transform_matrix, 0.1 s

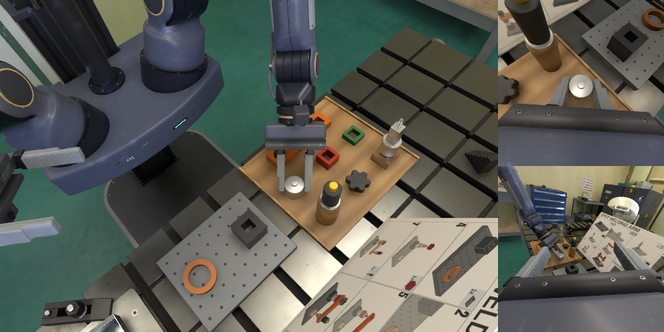R 373 -175 285, 55 83 -7, 81 -52 27, 110. L 481 125 36, 49 -51 -71, -72 -69 0, 38. Camera 691 -108 625, -44 29 -85, 67 74 -10
right matrix: -0.184 0.811 0.555 0.373 0.205 -0.520 0.829 -0.175 0.961 0.267 -0.071 0.285; gripper: 0.110
left matrix: 0.490 -0.721 0.490 0.481 -0.509 -0.693 -0.512 0.125 0.708 0.001 -0.706 0.036; gripper: 0.038

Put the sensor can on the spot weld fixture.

right matrix: -0.185 0.811 0.555 0.373 0.205 -0.520 0.829 -0.175 0.961 0.268 -0.070 0.285
left matrix: 0.479 -0.733 0.483 0.481 -0.512 -0.680 -0.525 0.121 0.714 0.004 -0.701 0.048; gripper: 0.000
